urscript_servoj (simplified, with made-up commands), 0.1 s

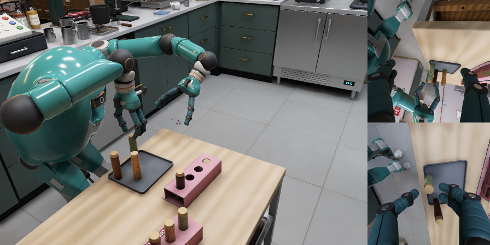R joints 134 100 -79 129 -63 96 -91, 374 -277 963, 0 0 -100, 87 -49 0, 40, tips 0 -29 146, 12 28 147, -12 28 147. L joints 123 37 -78 67 -36 81 23, 482 -101 937, -51 -53 -67, 81 -57 -17, 126, tips 0 75 145, 12 -74 147, -12 -74 147. Torso joints 344. Base. Camera 671 -1083 1491, -13 85 -52, 99 13 -3
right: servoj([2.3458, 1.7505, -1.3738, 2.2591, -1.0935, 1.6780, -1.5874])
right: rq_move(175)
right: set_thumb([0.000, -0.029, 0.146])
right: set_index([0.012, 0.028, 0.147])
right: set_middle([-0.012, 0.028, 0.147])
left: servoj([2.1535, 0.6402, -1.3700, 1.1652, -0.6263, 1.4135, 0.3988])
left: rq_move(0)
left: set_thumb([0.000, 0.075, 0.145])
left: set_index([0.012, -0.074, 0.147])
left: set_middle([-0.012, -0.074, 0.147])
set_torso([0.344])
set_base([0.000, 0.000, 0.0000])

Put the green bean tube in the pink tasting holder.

right: servoj([2.3034, 1.7592, -1.3865, 2.2898, -1.1316, 1.6319, -1.5864])
right: rq_move(208)
right: set_thumb([0.000, -0.022, 0.146])
right: set_index([0.012, 0.021, 0.147])
right: set_middle([-0.012, 0.021, 0.147])
left: set_thumb([0.000, 0.074, 0.146])
